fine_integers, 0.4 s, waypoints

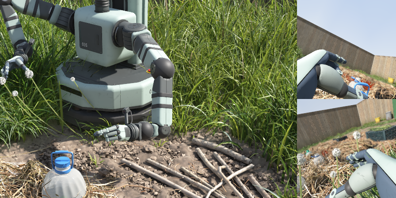R 459 -91 319, 29 90 -33, 96 -27 12, 81, tips 13 -10 103, 18 89 104, 3 90 105, -11 90 102. L 556 464 268, 80 -59 -7, -54 -67 -51, 55, tips 13 6 104, 13 -84 105, 6 -37 62, -8 -34 55. Camera 1557 1480 1013, -72 -57 -40, -63 78 2
45919,-9106,31882,-16670,-13712,-12866,8060,1252,-1033,10330,1775,8897,10428,330,8961,10529,-1055,8988,10218,55615,46376,26843,18709,-12401,20957,5456,1254,644,10427,1289,-8440,10536,566,-3704,6212,-822,-3398,5545

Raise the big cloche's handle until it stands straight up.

done
